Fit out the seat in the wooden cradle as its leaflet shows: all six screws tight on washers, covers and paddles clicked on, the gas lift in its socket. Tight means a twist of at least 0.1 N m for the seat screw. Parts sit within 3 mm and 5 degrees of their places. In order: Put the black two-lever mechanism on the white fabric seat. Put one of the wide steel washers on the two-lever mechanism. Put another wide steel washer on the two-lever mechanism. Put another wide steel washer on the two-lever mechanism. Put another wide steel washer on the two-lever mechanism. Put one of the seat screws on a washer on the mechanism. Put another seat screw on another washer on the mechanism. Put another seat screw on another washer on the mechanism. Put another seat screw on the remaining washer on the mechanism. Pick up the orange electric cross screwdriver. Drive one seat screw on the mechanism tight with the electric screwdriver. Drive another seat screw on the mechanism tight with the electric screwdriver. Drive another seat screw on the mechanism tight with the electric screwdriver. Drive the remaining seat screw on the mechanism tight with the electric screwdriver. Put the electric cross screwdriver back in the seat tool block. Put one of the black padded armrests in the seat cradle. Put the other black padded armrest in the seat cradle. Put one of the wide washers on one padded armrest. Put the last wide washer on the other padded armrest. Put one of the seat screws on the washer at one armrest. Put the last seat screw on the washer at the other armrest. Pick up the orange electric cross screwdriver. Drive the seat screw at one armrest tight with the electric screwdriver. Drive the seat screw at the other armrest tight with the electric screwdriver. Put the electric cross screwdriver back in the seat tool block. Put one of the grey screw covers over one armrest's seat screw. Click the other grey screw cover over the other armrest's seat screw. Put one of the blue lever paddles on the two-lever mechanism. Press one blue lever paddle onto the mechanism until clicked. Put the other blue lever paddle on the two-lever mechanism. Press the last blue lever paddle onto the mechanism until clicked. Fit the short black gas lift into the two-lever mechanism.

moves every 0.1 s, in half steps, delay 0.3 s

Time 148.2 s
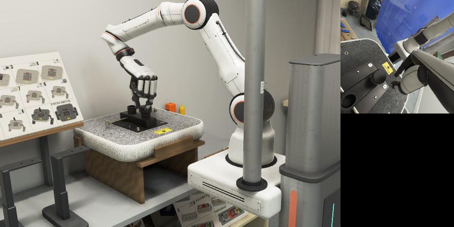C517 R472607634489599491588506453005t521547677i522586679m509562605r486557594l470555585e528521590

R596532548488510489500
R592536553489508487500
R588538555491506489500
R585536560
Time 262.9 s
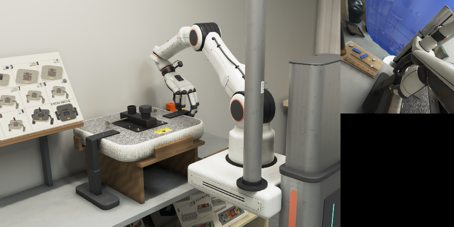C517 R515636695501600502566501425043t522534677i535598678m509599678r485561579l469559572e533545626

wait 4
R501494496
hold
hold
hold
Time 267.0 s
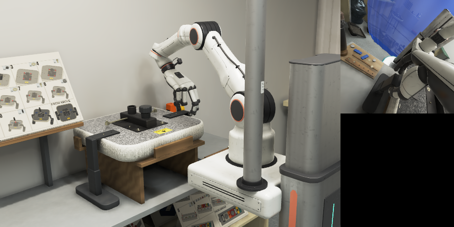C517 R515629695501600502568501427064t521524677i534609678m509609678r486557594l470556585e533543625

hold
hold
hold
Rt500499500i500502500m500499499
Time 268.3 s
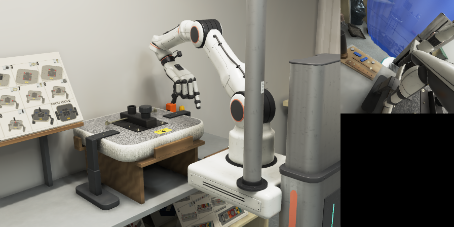C517 R515624695501600502568501427095t522488676i523645677m508563614r486557594l470556585e533542624

R515510496500504500500t500517502i500489502
R531522495500510500500t500515501i500489502
R552538493500514500500t500510500i500491500
R567552492499518502500t500509500i500497498
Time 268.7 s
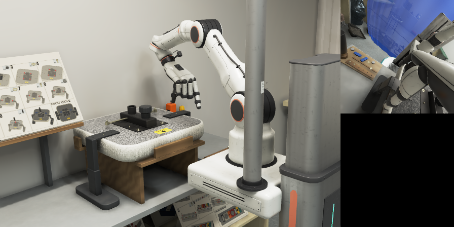C517 R515624695501600502568501427097t521487676i522648676m508562606r486557594l470556585e534542624

R579564490497522500500t500511500
R580572491497522500500t500510500i500496499
R575576492497522500500t500509500i499490500
R568580494498524499500t500508499i499489500
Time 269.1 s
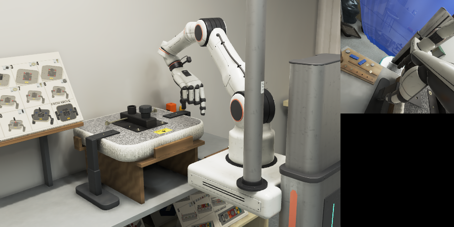C517 R525632694502600502560500420070t521505677i522631679m508562606r486557594l470556585e538540625

R563588498498524499500t500508495i500490499
R555592502499522502500t500508490i500490497
R547596506499522502500t500509484i500488489
R539592508500522500500t500505490i501487482
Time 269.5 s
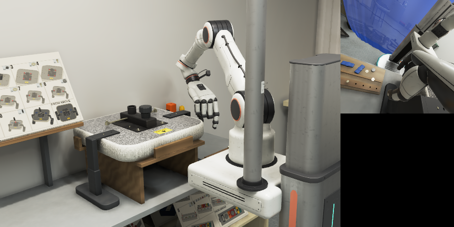C517 R543652693502600499543498410051t521518676i521620678m508562606r486557594l470556585e547546633

R534586507500520500500t501505490i502489483
R525566506502514501500t502508493i502490490
R515542503502510501500t502513494i502490497
R508520503i501491499
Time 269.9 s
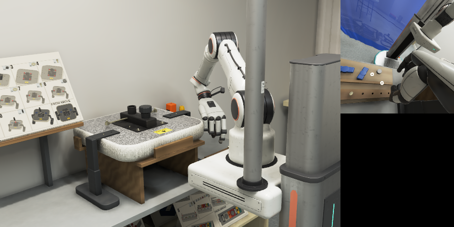C517 R552671695502600496529496404033t522529662i522605667m508562606r486557594l470556585e551556640

R503506500502502501500t501505499
Rt501502500i501494500
Rt500504500i500494500
Rt499499499i500497499
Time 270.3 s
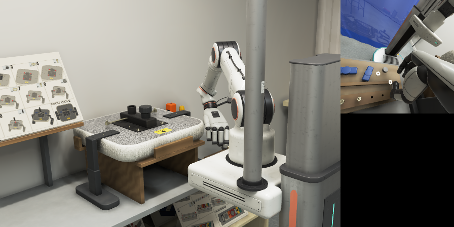C517 R556682696502600496521496402016t524540655i524593657m508562605r486557594l470556585e554564644

Rt501508496i502490495m500500497r500501497l500500498
R498498499t500502500i500498500m500500501r501500500l501500500
Rt500503501i500500501m500500501r500500501l500500501
R498498499t500502500i500499500m500500501r500500501l500500501
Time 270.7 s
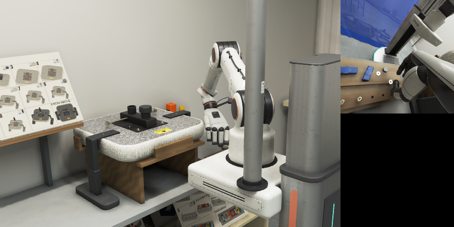C517 R556682696501600496520496402010t524543654i525587657m509562605r486557594l470556584e555564644

Rt501510496i502489495m500500496r500500496l500501497
Rt500501500i500499500m500501500r500500499l501500500
Ri499505502r500500501
Rt499495503
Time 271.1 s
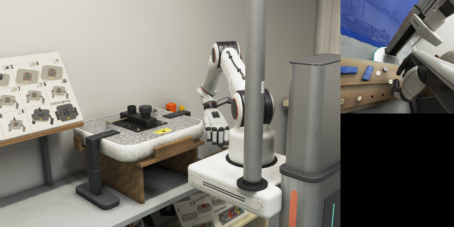C517 R556682696501600496520496402003t525548653i526583656m509561605r486557594l469556585e554564644

R500506497m500500501
R500516497
R501530498
R501538498
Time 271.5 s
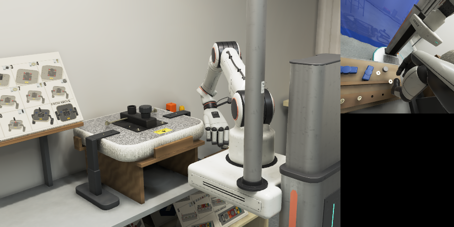C517 R556682696501600496520496402004t524548654i526585656m509562605r486557593l470556584e554564644

R501536498
R501528498
R500518500
R500512497
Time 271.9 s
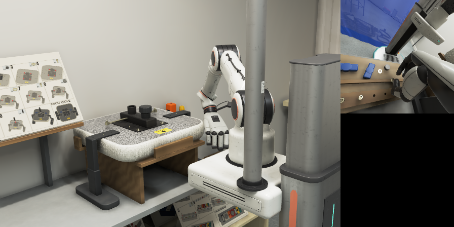C517 R556690696501600496520496402005t524548655i526586656m509562605r486557594l470556585e554570646

R500504497
hold
hold
Rt500504500i500498500
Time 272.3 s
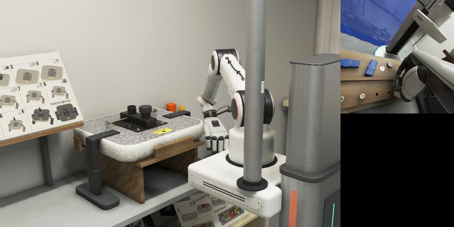C517 R556693697501600496520496402005t524548655i526586656m509562605r486557594l470556585e554572646

Rt500507500i500495500
Rt500506500
Rt500504500i500495500
Rt500500499i500498499
Rt501502497i501496497m500500497r500500497l500500497
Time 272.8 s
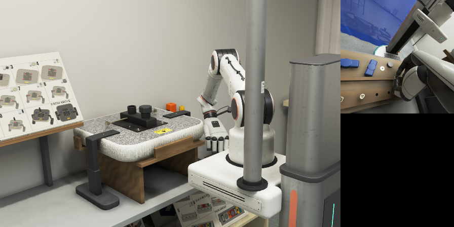C517 R556694696501600496520496402000t524552655i525583657m509562605r486557594l470556585e554572646

Rm500500495r500500496
Rt501504498i501496498r500500496l501500496
Rm500500495r500500496l501501496
Rm500500496r500500496
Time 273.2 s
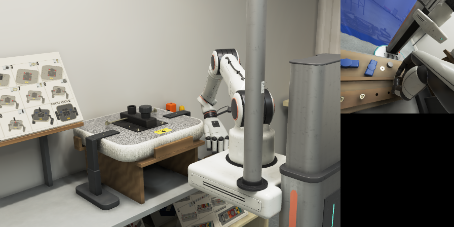C517 R556694696501600496520496402000t524551655i526582657m509562603r486557592l470556583e554572646

Rm500500496r500501496l500501497
Rm500500496r500501496l500501497
R501490498m500500496r500501496l500501497
R501482498
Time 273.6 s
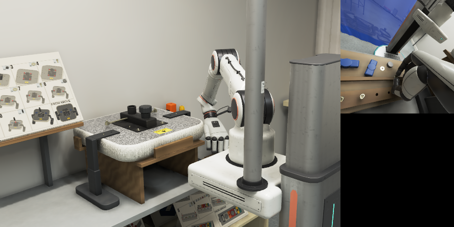C517 R556694696501600496520496402000t525551654i526582657m509562597r486557587l470557579e554572646

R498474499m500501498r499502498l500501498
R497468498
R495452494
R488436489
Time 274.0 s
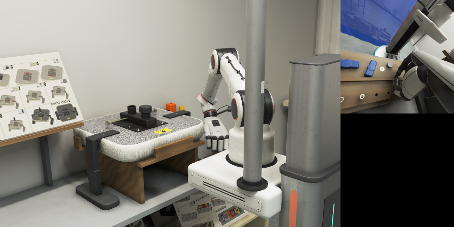C517 R556691696501600496521496402000t525551655i526582657m509562593r486558583l470558575e554570646

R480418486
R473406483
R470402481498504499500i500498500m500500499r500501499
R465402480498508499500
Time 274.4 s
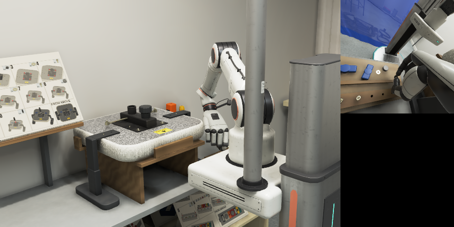C517 R554682696501600497521497402000t525551655i526582657m509563592r486559582l469559574e554563643

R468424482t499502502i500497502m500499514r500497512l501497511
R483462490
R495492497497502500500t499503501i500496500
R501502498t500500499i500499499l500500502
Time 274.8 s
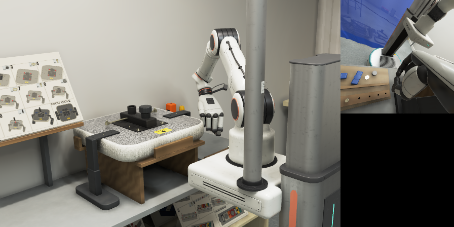C517 R548662692501600498518497402000t525555653i526578655m509563591r486560581l469559574e552550636

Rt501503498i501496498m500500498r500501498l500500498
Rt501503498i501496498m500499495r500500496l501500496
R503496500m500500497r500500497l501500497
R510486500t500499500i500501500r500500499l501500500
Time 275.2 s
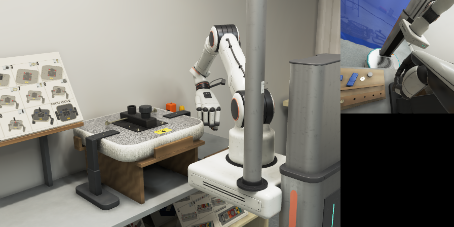C517 R546657691501600497517496401000t524557654i526576657m509562605r486557593l470556585e551548635

R517480500503496500500t500494500i499507500m499500503r500500503l500500502
R517480500505486496500t500491501i499510500l500500503
R513482499506476495500t500492501m500500503r500500503
R511480498509470494500i499505500
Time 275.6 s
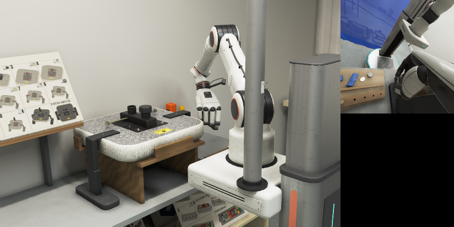C517 R546656691501600496517496401000t525557654i527575656m509562602r486557590l470556582e552547634

R514480498512466494500
R514480498512464494500
R514482498511464495500
R514482498512464496500
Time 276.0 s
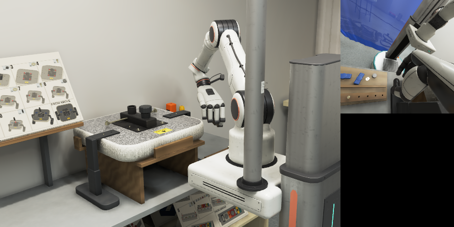C517 R550652692504600503535502406004t525548655i526585656m509562605r486557594l470556585e550539628

R515480496512464496500
R517480497512466496500
R516480499511466498500
R516482499510464500500
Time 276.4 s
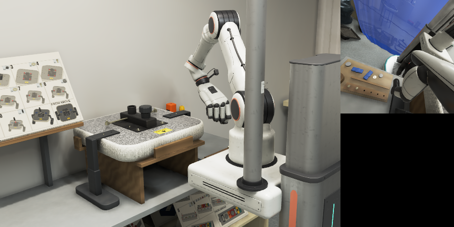C517 R554648692504599514560509420004t525548655i525586656m509562605r486557594l470556585e550530619

R518480498510464500500
R521480498510464500500
R520482500509466501500
R520482500509464501500
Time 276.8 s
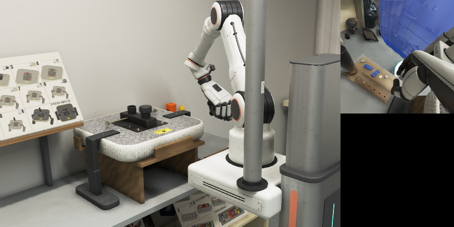C517 R557645693499597523579514441004t525548655i525586656m509562605r486557594l470556585e552523609

R519480501509464501500
R519480501508464503500
R520482502505464503500
R522482501505464503500
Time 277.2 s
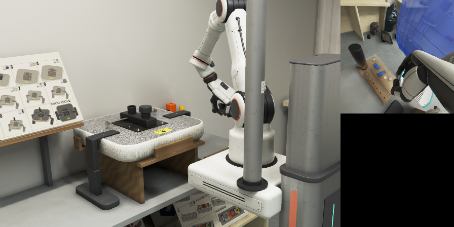C517 R560641694492596528591518462004t525548655i525586656m509562605r486557594l470556585e555518601

R520482502506464502500
R520482502504464501500
R521482505503464502500
R521484505503464502500
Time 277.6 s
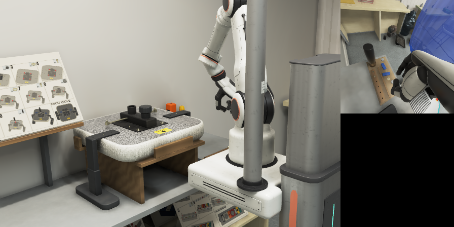C517 R565637695480594528597523494004t525548655i525586656m509562605r486557594l470556585e560513589

R521484505502464501500
R521484505500464500500
R521484508501464498500
R523484509501464498500
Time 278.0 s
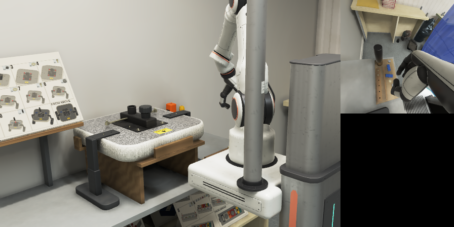C517 R568634696471593522595524522004t525548655i525586656m509562605r486557594l470556585e563511583

R521486508501464498500
R522488511501462498500
R522490511500462497500
R522494511501464496500
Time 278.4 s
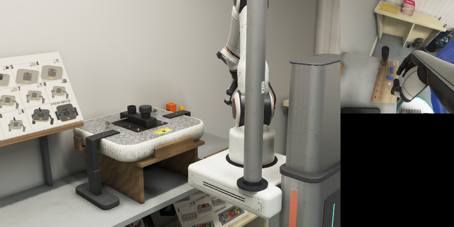C517 R572631697467593515587523544004t525548655i525586656m509562605r486557594l470556585e565510581

R521496512502464494500
R519500511502464494500
R519502511500464493500
R518506513503464492500
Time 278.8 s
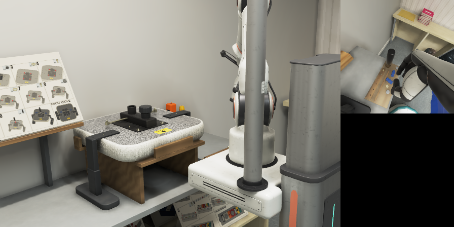C517 R577630699467594503568521570004t525548655i525586656m509562605r486557594l470556585e568511583

R516508512503464492500
R513512509503464492500
R510514510504464491500
R509516509506464492500
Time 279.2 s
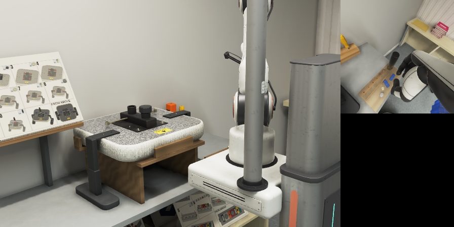C517 R581631702473596496547518586004t525548655i525586656m509562605r486557594l470556585e570512587

R509516509506464492500
R508518506509464491500
R505518506509464491500
R505518503509464491500
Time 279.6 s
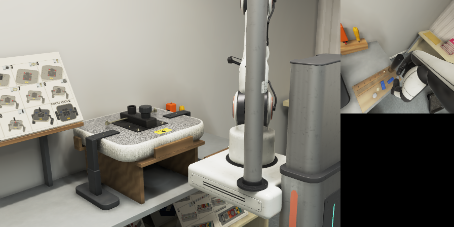C517 R584634704481598491523513597004t525548655i525586656m509562605r486557594l470556585e573514592

R502520504510466493500
R502520504510466493500
R502520501511464495500
R502520501511464495500
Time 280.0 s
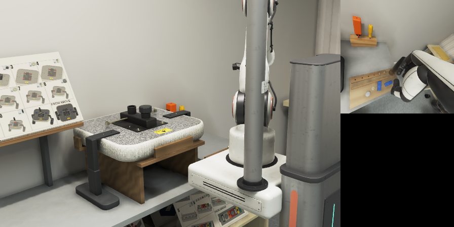C517 R586638706489599493499507600004t525548655i525586656m509562605r486557594l470556585e574515595

R500522500511466495500
R500520500511470495500
R501522498510478497500
R498538499506486499500
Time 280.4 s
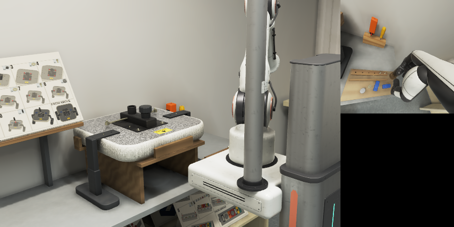C517 R587642708496600498473500596004t525548655i525586656m509562605r486557594l470556585e577517599

R494560498
R483582496
R472596485
R460598474
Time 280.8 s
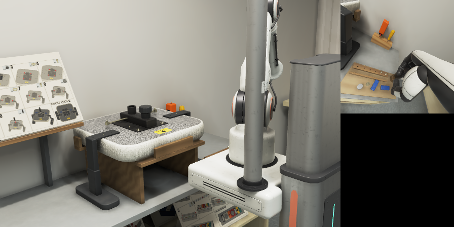C517 R587649708498600504456496590004t525548655i525586656m509562605r486557594l470556585e580520604

R455592470
R454582467
R460566469
R472546477
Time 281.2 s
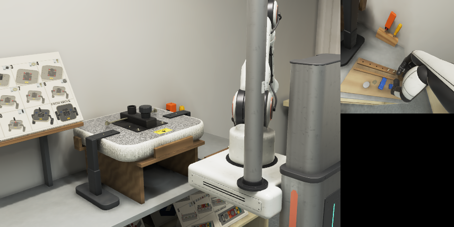C517 R580671705497600504456496590004t525548655i525586656m509562605r486557594l470556585e582528616

R483524486
R491508491
hold
hold
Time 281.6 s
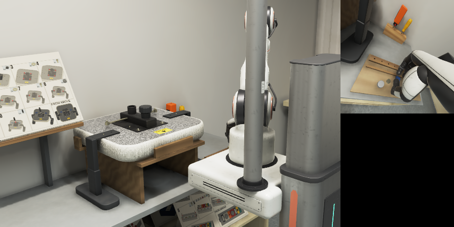C517 R573684700498600504456495590004t525548655i525586656m509562605r486557594l470556585e581532620

R500506500
R500516500
R498530499
R498538499
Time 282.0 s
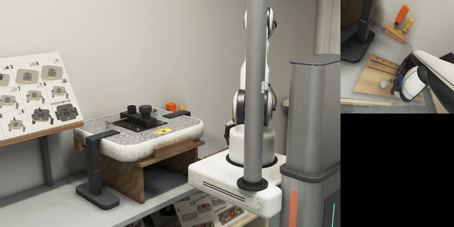C517 R573685700498600505456495590004t525548655i525586656m509562605r486557594l470556585e581533621

R498534499
R500524500
R500514500
R500508497
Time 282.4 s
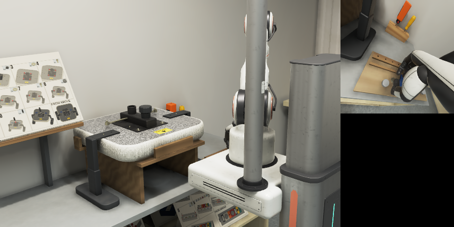C517 R572691700498600504456495590004t525548655i525586656m509562605r486557594l470556585e582536625

hold
hold
R498500499
hold
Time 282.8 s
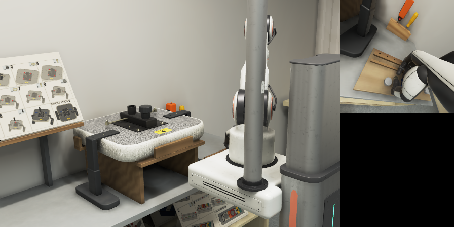C517 R573695700498600504456495590004t525548655i525586656m509562605r486557594l470556585e582539627

hold
Ri500500501
hold
hold
Rt500506500i500495501
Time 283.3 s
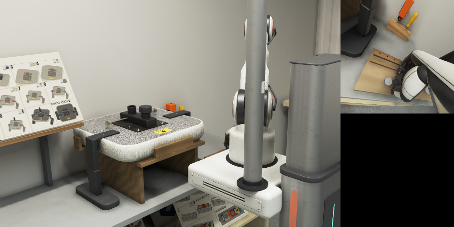C517 R572695700498600505456495590004t524548655i525585657m509562605r486557594l470556585e582540627

Rt500505500i500495500
Rt500505500i501495500
R501500498t500500499i500498499
Rt501502498i501496498m500500498r500501498l500500498
Rm500499495r500500496l501500496
Rt500504498r500500496
